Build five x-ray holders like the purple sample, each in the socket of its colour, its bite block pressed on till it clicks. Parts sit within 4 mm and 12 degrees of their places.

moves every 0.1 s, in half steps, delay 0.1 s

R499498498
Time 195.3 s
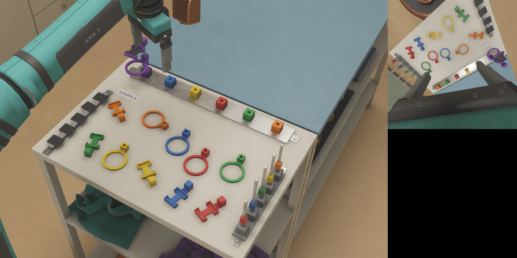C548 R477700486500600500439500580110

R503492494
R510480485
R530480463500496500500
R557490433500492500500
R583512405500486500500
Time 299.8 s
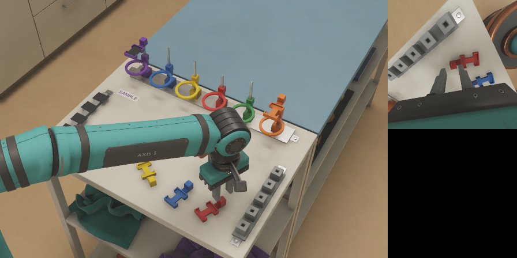C548 R519765431500600501417500444029

hold
R497508499
R497520499
R497530499
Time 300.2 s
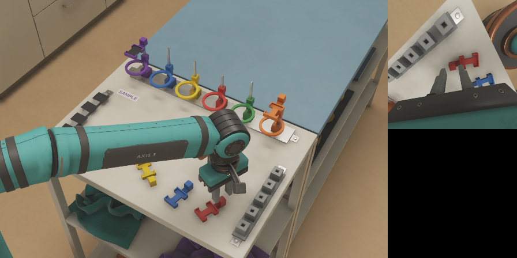C548 R518766430500600500417500444029

R497528499
R497520499
hold
hold
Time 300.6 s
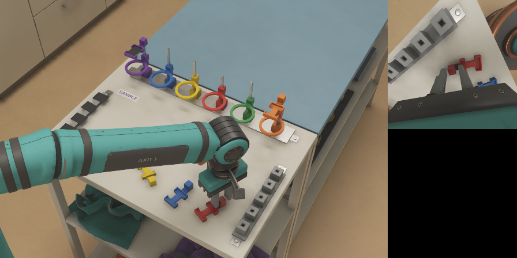C548 R518771430500600500417500444029

R497496499499500498471
hold
hold
R500498500
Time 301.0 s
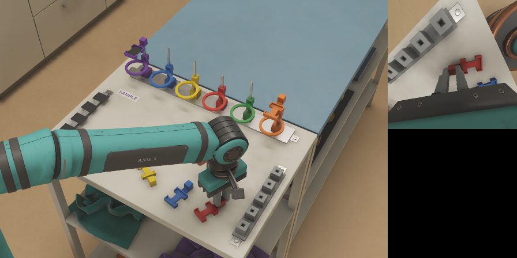C548 R518771430500600500417500444016

hold
hold
hold
R498484505
R499470514500498500500
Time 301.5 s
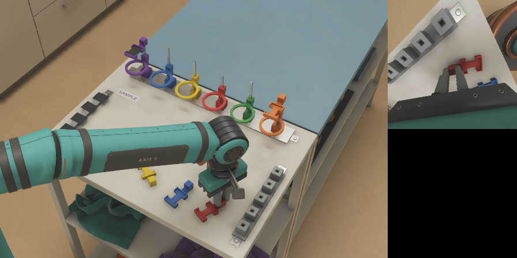C548 R518771430500600500417500444016

R499448544500494500500
R499436575500488500500
R502430610500484500500
R503432628500480500500
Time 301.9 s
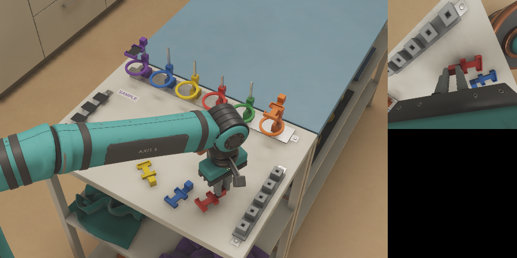C548 R518764437500600500419500441016

R503436637501480502500
R502436640503478501500
R502436640503478501500
R502436640502478499500
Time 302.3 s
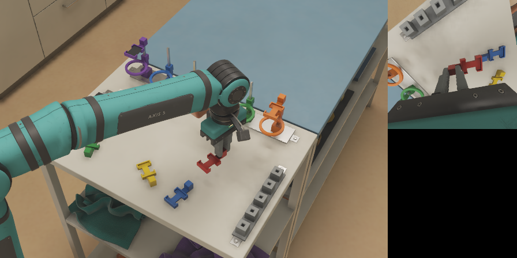C548 R519751463500600500428500431016

R502436640500480500500
R502438640500480500500
R503438637501478502500
R502438635503478501500
